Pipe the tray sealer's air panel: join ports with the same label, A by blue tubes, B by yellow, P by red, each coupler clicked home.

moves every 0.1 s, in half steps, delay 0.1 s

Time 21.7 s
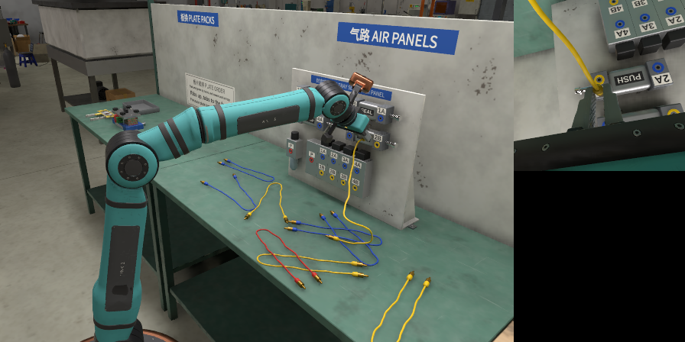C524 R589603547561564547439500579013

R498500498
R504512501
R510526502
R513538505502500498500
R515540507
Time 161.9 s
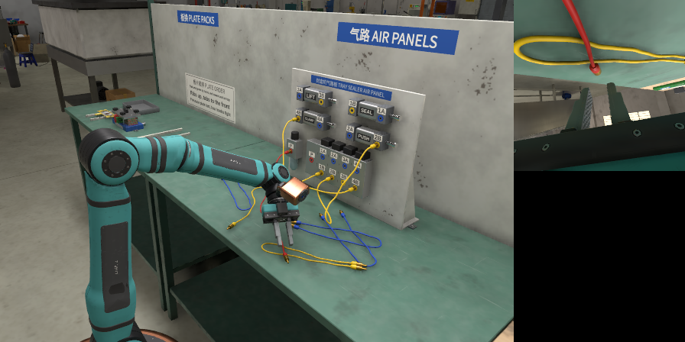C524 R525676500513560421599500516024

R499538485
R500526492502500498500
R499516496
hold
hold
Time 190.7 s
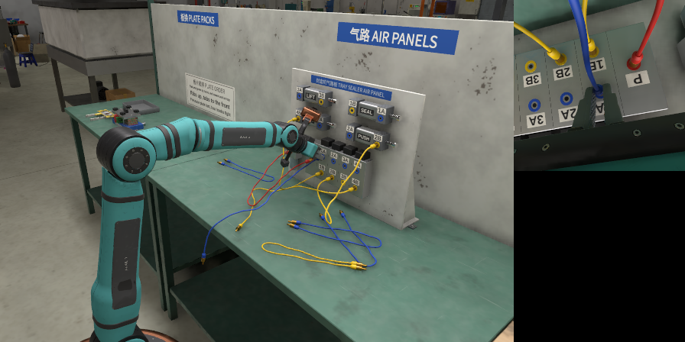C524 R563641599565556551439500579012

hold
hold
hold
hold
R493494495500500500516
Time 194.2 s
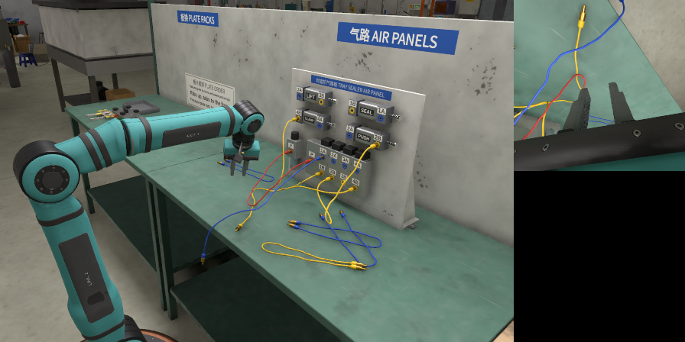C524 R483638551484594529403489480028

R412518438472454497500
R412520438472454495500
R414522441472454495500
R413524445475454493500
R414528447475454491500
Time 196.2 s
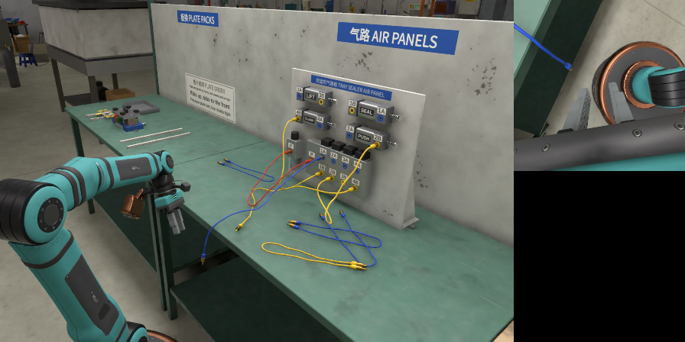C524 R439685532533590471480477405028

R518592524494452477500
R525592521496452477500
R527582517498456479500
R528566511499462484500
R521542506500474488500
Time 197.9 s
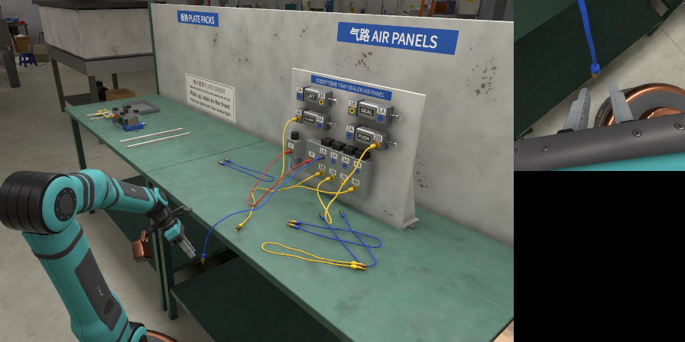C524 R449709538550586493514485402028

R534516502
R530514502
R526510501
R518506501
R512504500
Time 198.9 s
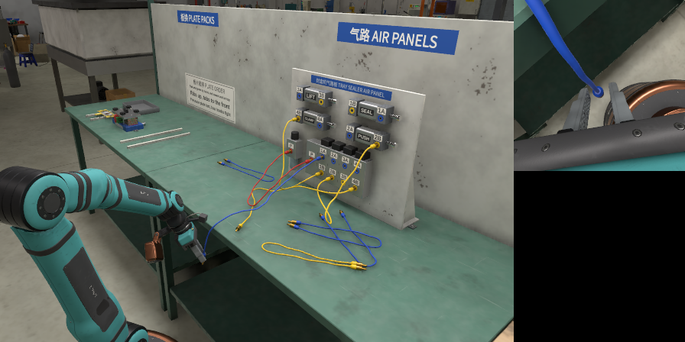C524 R456713538546589497513490401013

hold
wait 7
R500484500
R500468500
R500444500
R500424500500502500500
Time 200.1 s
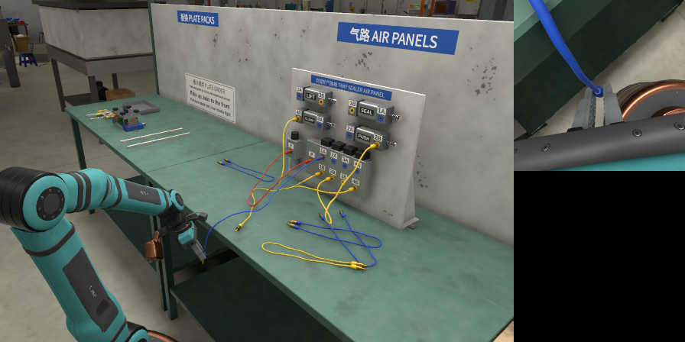C524 R456710539546589497513490401013

R500408498499508504500
R503396496500518508500
R505390495499528514500
R509388496500538520500
R515390497502542523500
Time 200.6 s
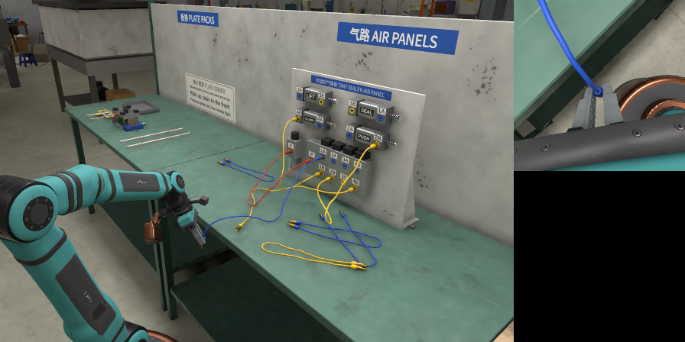C524 R457691538541591493504491401013

R521390498504546523500
R527394497506546523500
R535396497506546523500
R545400498508546524500
R555406498508546522500
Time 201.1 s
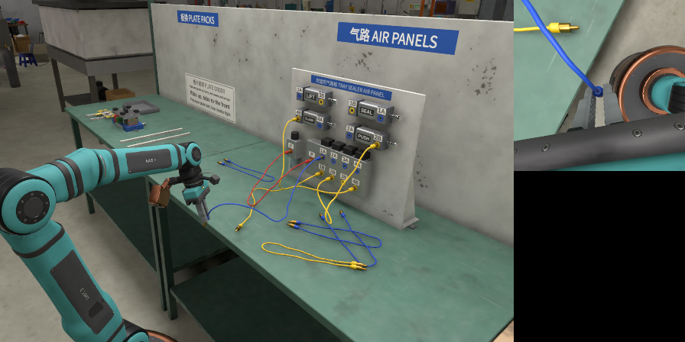C524 R463668538519597486471492405013

R565414500510546522500
R573422500510546520500
R580428499513546519500
R582430497515546519500
R582430495517546517500
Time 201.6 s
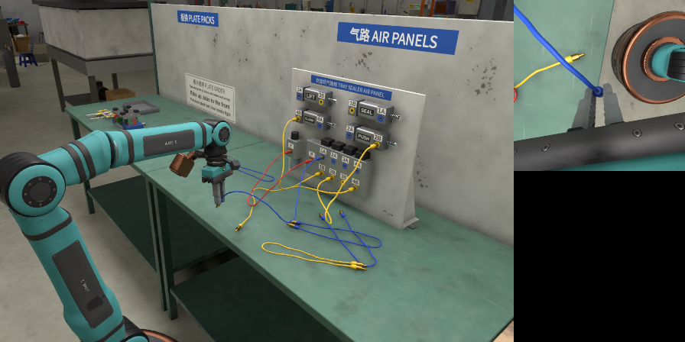C524 R475654538501600490446492416013

R583428493517544517500
R581424491517544516500
R578422488519544516500
R574418484520546514500
R573416481522546512500
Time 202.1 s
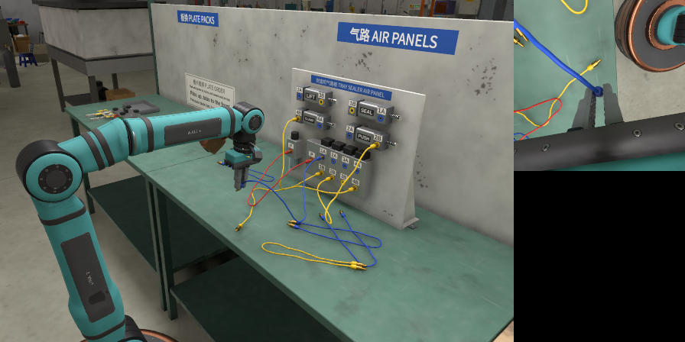C524 R493637537487599507422494438013

R567412478522546510500
R566410476523546508500
R564410475523546508500
R566410476523546506500
R571412479524544504500
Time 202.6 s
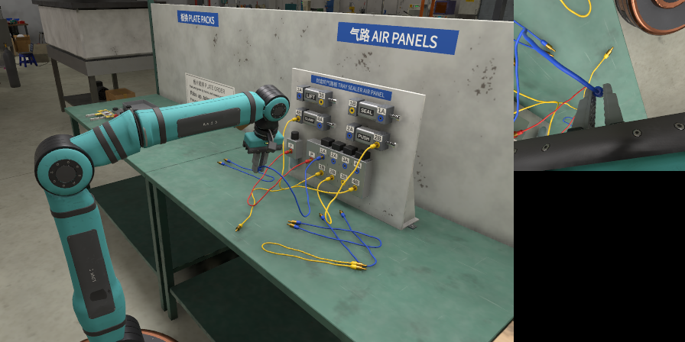C524 R506622533485596525407495462013

R574414484526544505500
R580416489526544503500
R585420494526546501500
R592424497525546499500
R595426502525546497500
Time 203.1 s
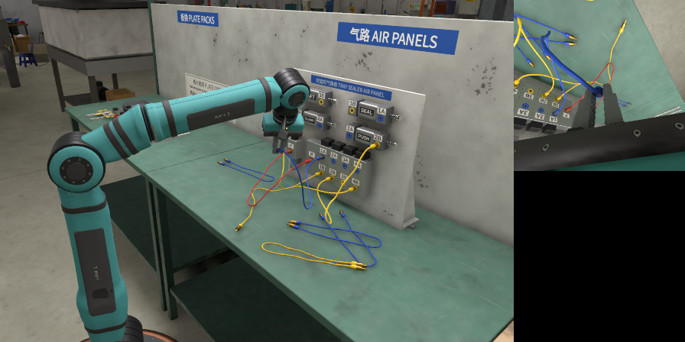C524 R522605530492589544400496492013

R599430505525546495500
R602434509526546493500
R604438512526546493500
R607442514526546491500
R608444519525546488500
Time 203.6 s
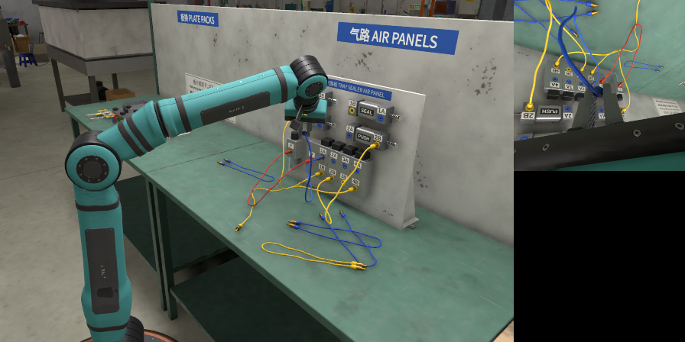C524 R542592532511580559403497523013

R610446519525546486500
R612452523523546486500
R611456525523546484500
R614464532522546482500
R613470536520546479500
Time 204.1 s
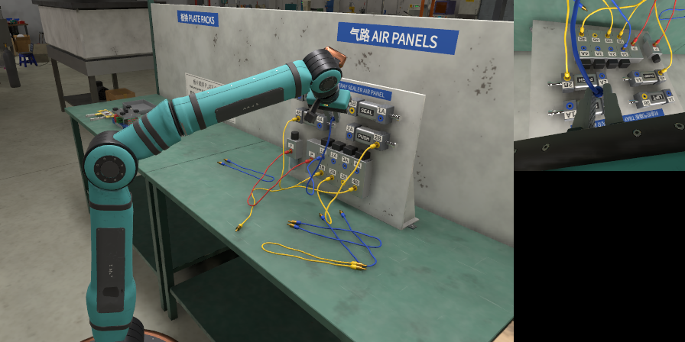C524 R567582537539567563416498554013

R610480541518546479500
R605492546518544479500
R588498543516540481500
R566504539512532482500
R540504526507522487500
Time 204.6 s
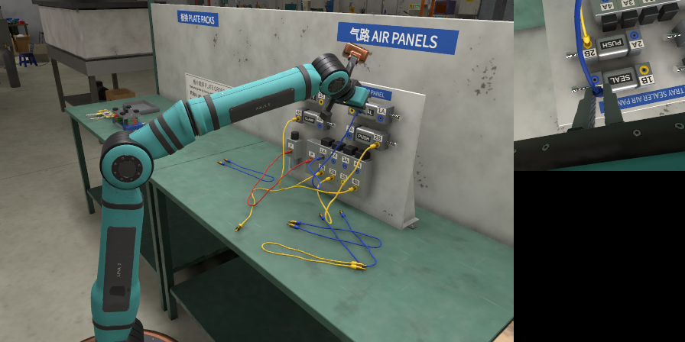C524 R586580544562555556433499575013

hold
hold
hold
hold
hold
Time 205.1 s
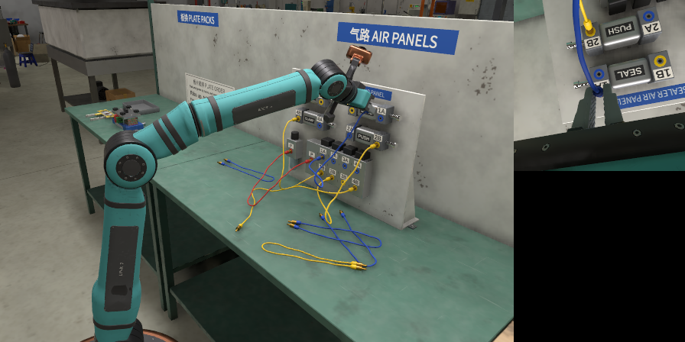C524 R590581547568551553439500579013

R498500500
R502514500497500504500
R506528503497500506500
R509538506495500507500
R511540508494500509500
R512534510494500509500
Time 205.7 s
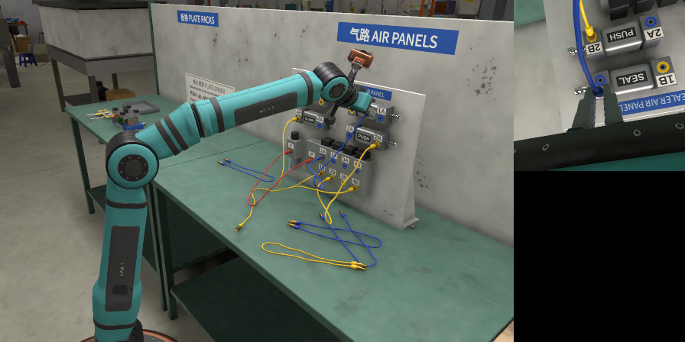C524 R591585547567554551439500579013

R514526511494500509500
R514514511
R512506510
R512500510
R512498510
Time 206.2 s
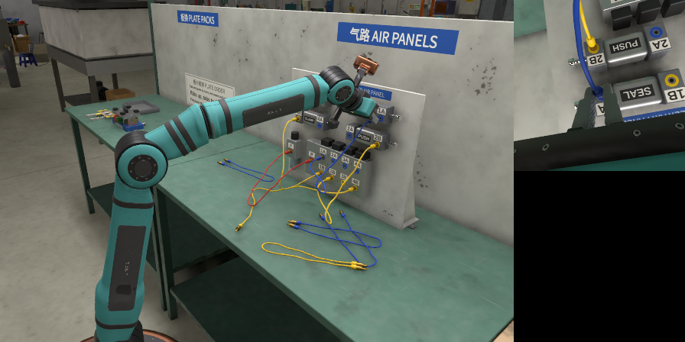C524 R594590550564558550439500579013

R512498510
R510498510
R511496508
R511496508
R509500508
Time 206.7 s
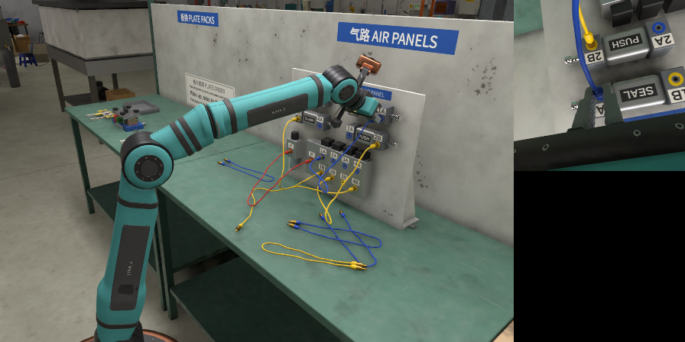C524 R597590552564558550439500579013

hold
R504500503
hold
hold
R506500503
R509500508
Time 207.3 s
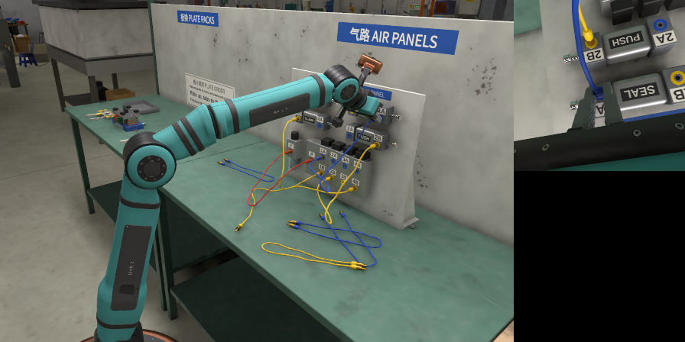C524 R597590552564558550439500579013

R514502511
R517504516
R519504516
R521506516
hold
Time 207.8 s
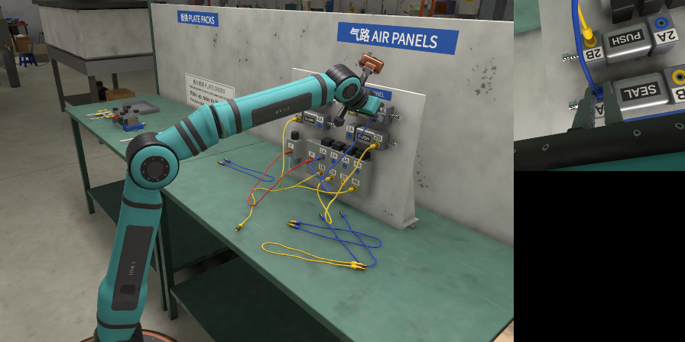C524 R599590553564559550439500579013

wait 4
R505502505
R496498497
R494496497
hold
hold
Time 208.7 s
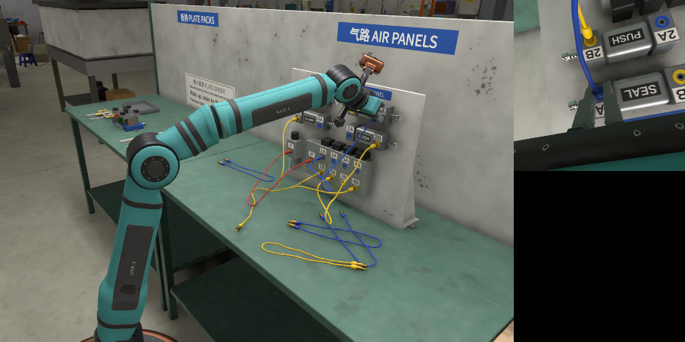C524 R599590553564558550439500579013

hold
hold
hold
R496496497500500500515
hold
hold
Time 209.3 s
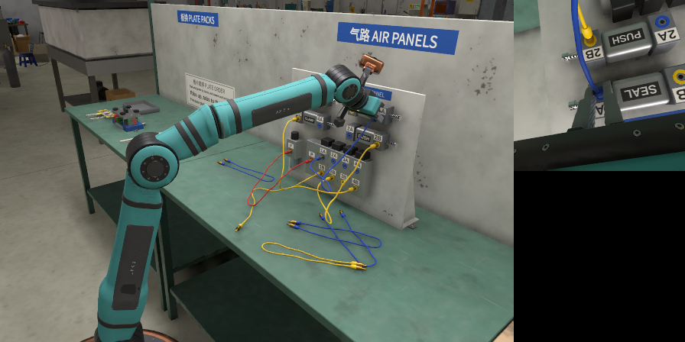C524 R598589553564558550439500579028

hold
R494496497
R484486489
R464470477
R435452469
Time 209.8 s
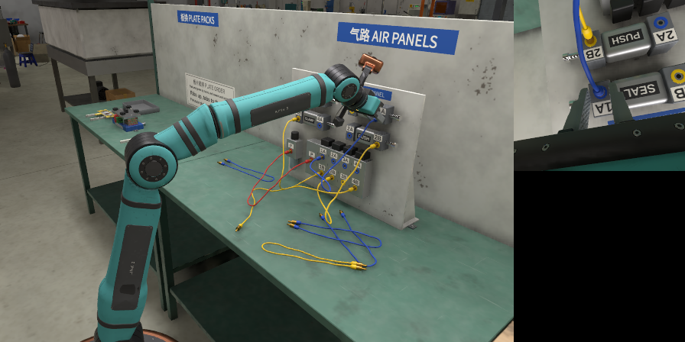C524 R597588552564558550439500579028

R406444472500498500500
R384452498500494500500
R376470531500488500500
R377494566500480500500
R384512588500474500500
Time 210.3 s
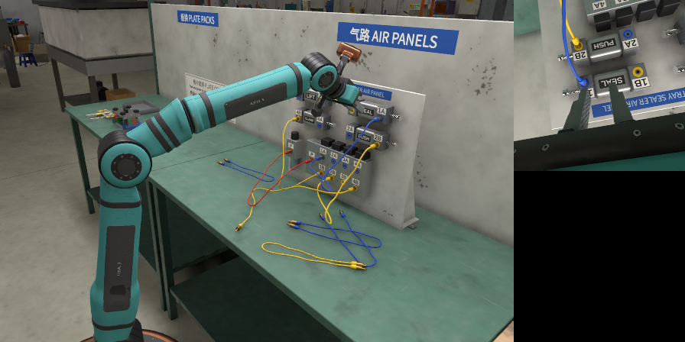C524 R576581553562558553435500576028

R392524600500470500500
R400532607500468502500
R405536612500466502500
R409540615500466502500
R411544615500468502500
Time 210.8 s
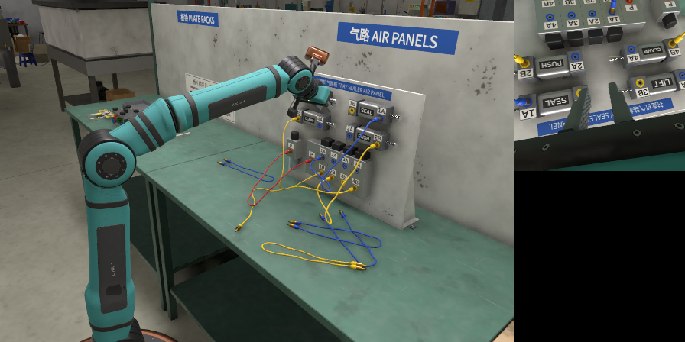C524 R554588577548559565419500559028

R413544616500468500500
R413546616500468500500
R415548614500466500500
R413550614500466502500
R416552612502466502500
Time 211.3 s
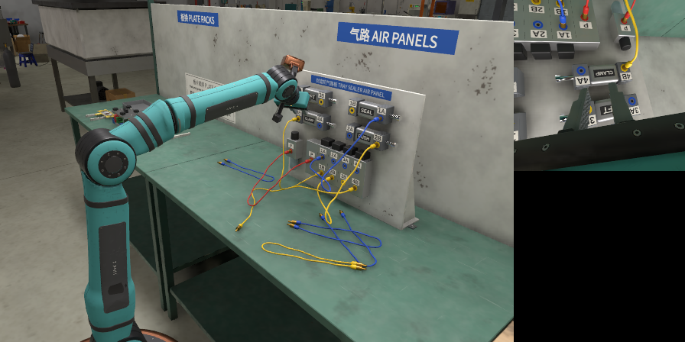C524 R539597597534559573409501542028

R416556612502466502500
R416558610502466500500
R416560608500468500500
R416560608500468500500
R417564606500468500500
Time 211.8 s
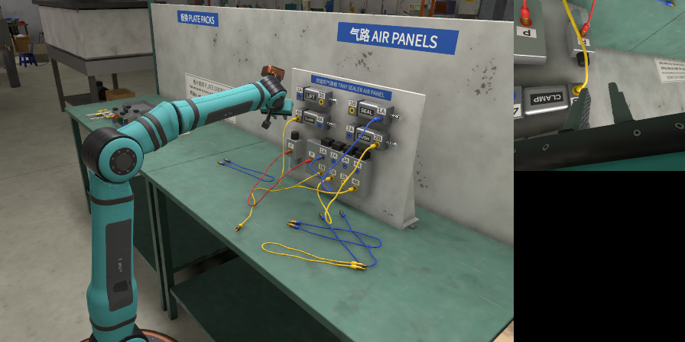C524 R522609619517559579402500521028

R419566605500466502500
R419568603500466500500
R419568603502466502500
R420570601502468500500
R420572599500468500500
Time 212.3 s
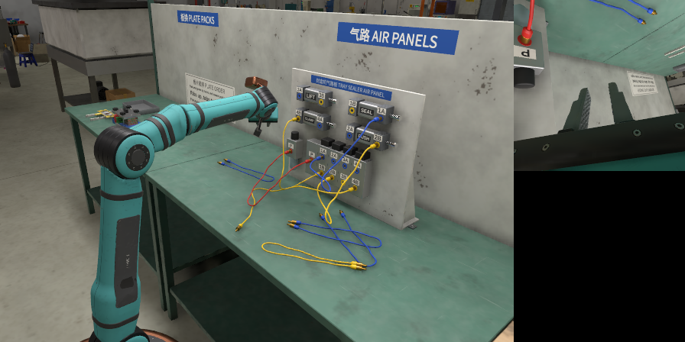C524 R504624643497560580400500496028

R420574599500468500500
R422574599500468502500
R423574597500468502500
R423574597500468502500
R423576595500468500500
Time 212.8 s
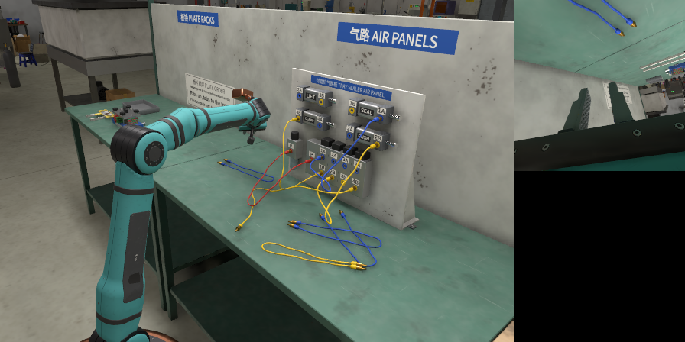C524 R491638661481560578403500477028

R423580593502466500500
R426584590502466500500
R429588586502468500500
R432596579500468500500
R438600570500468500500
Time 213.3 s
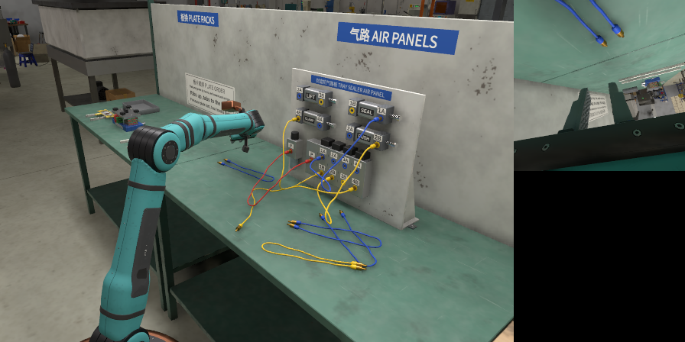C524 R476656679465560572410500456028

R451594552500472500500
R467578534500478502500
R483548517500486502500
R491524506
R496506499500496500500
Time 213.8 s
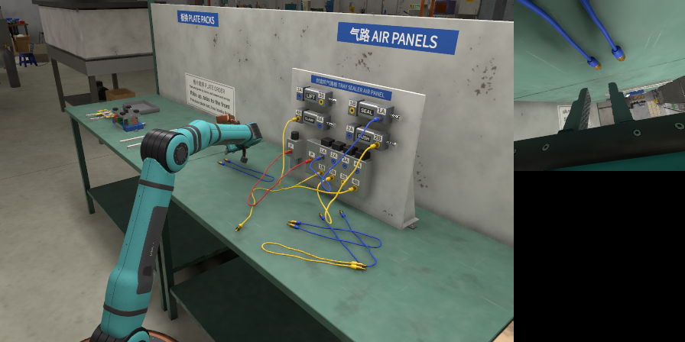C524 R470671687454560566418500443028

hold
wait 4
R498494498
hold
hold
R496504501500490500500
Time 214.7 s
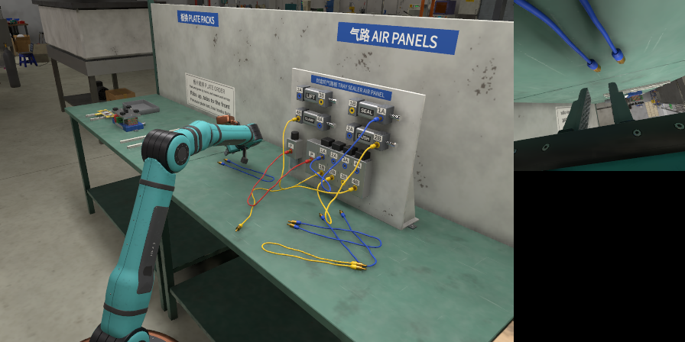C524 R469671687454560565418500443028

R493514505502478500500
R492526511502470500500
R491530515502468500500
R491532515500476500500
R492534511
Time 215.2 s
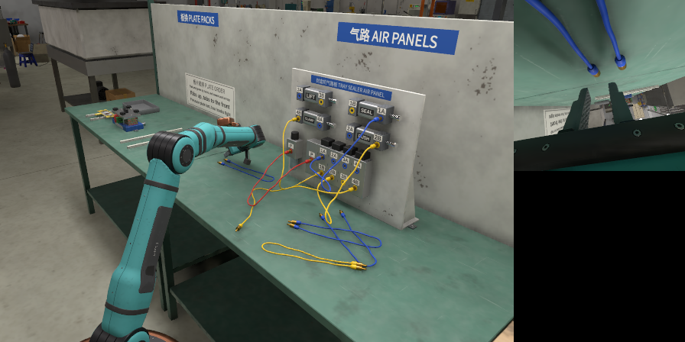C524 R468675689445560558428500431028

R493530507
R493524503
R496516501
R498510500
hold
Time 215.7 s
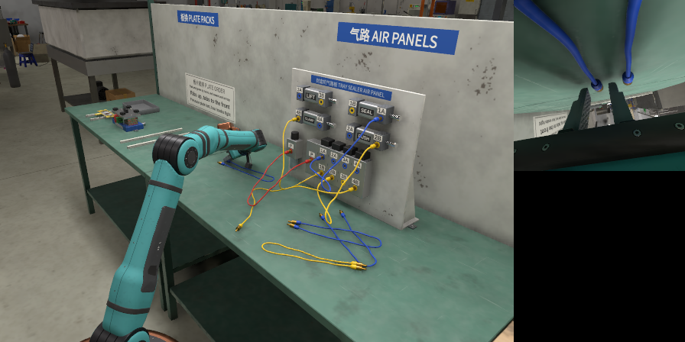C524 R467681690442560556431500428028

R498500498
R498498498500500500472
R498498498
hold
hold
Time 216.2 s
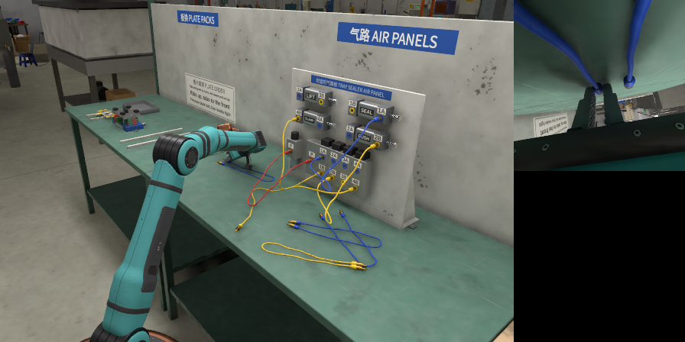C524 R467682690442560555431500428012

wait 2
R505480493
R509462483
R511436463
R507420442
R501408419499506496500
R496406402494512491500
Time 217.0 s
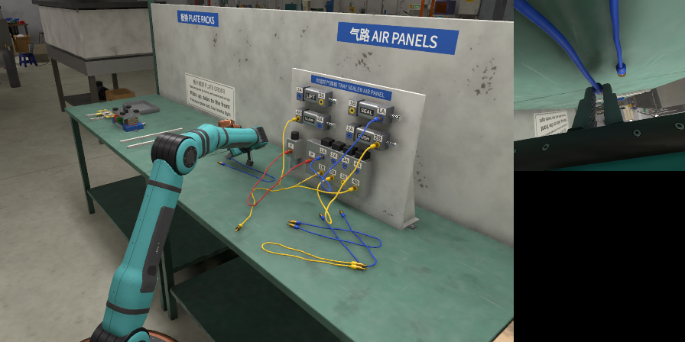C524 R469673685442560556431500428012

R501408388490520488500
R513416380487526485500
R527424377485530485500
R538430373485532485500
R547434372488534488500
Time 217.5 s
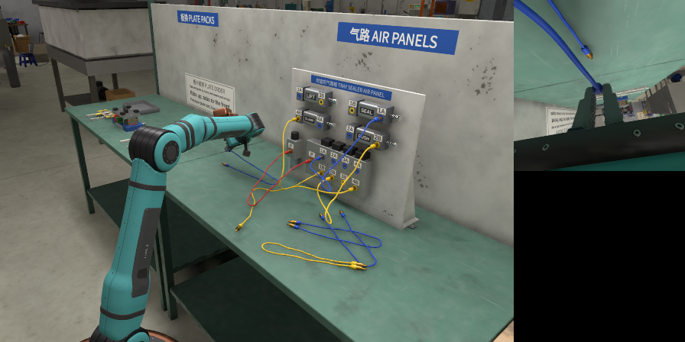C524 R472655660458569559419501441012

R551438371490536490500
R555440372493538493500
R559442373497540493500
R561444373501540496500
R563444373505540497500
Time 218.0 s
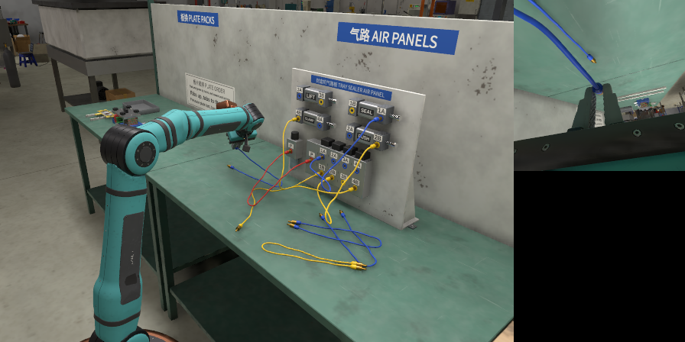C524 R484643635478573564407503464012

R567446374507540497500
R571448375509538498500
R574450376509538498500
R578452378511538498500
R582456379511538496500
